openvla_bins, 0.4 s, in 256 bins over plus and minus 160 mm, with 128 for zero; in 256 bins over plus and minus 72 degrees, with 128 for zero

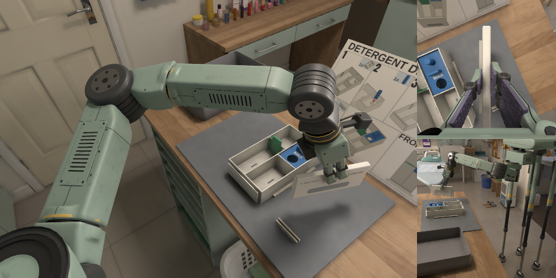R 275 71 576, 46 58 67, 16 69 -71, 13. Camera 1429, -8 -71 -70

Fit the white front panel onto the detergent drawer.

64 114 141 132 166 165 0
